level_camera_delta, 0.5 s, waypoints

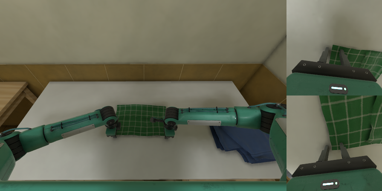R 140 732 329, 0 100 2, 0 -2 100, 37. L -171 731 334, -1 100 3, 2 -3 100, 37. Base. Head 0 49. Camera 1545, 0 75 66, 100 0 0

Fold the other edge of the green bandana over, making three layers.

R500503500501500500497 L500502501500500500497 B500500500
